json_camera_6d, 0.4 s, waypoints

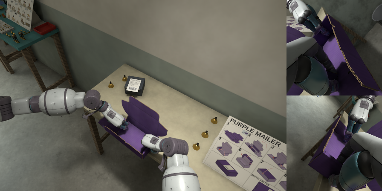R 37 287 1050, 1 50 87, -78 -53 32, 0, tips 21 48 152, 24 76 154, 9 56 78. L -124 177 1156, 29 43 86, -79 -40 47, 0, tips 19 -48 151, 23 -81 155, 9 -54 89. Base. Camera 1809, 3 -66 -75
{"right": {"position": [0.037, 0.287, 1.050], "rotation": [-0.623, 0.681, -0.385, -0.782, -0.534, 0.322], "gripper": 0.000, "thumb": [0.021, 0.048, 0.152], "index": [0.024, 0.076, 0.154], "middle": [0.009, 0.056, 0.078]}, "left": {"position": [-0.124, 0.177, 1.156], "rotation": [-0.545, 0.810, -0.217, -0.786, -0.404, 0.468], "gripper": 0.000, "thumb": [0.019, -0.048, 0.151], "index": [0.023, -0.081, 0.155], "middle": [0.009, -0.054, 0.089]}, "base": [0.000, 0.000, 0.000]}

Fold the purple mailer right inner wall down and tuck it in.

{"right": {"position": [0.030, 0.245, 1.019], "rotation": [-0.634, 0.681, -0.367, -0.771, -0.515, 0.376], "gripper": 0.005, "thumb": [0.022, 0.042, 0.151], "index": [0.023, 0.082, 0.154], "middle": [0.008, 0.056, 0.079]}, "left": {"position": [-0.125, 0.183, 1.164], "rotation": [-0.549, 0.803, -0.230, -0.788, -0.407, 0.462], "gripper": 0.004, "thumb": [0.021, -0.042, 0.153], "index": [0.023, -0.078, 0.155], "middle": [0.009, -0.054, 0.091]}, "base": [0.000, 0.000, 0.000]}
